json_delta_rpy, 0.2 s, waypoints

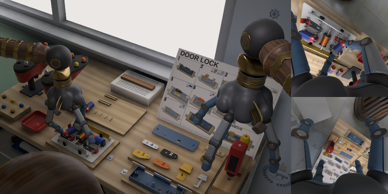R 594 -228 345, 0 0 -100, 0 100 0, 195, tips 0 -110 179, 109 0 179, 0 109 179, -109 0 179. L 492 362 71, 0 -3 -100, -100 3 0, 56, tips 0 38 179, 146 0 158, 0 -38 179, -146 0 158. Base. Camera -8 -479 936, 58 54 -61, 70 -71 5

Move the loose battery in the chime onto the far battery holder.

{"right": {"position": {"x": 0.0, "y": 0.0, "z": -0.1}}, "left": {"position": {"x": 0.0, "y": -0.1, "z": -11.8}, "grip": 0.24, "thumb": {"thumb_x": 0.0, "thumb_y": -5.0, "thumb_z": 0.0}, "index": {"index_x": -0.1, "index_y": 0.0, "index_z": 0.6}, "middle": {"middle_x": 0.0, "middle_y": 5.0, "middle_z": 0.0}, "ring": {"ring_x": 0.1, "ring_y": 0.0, "ring_z": 0.1}}, "base": {"forward": 0.2, "left": -0.2, "turn_left": 0.0}}
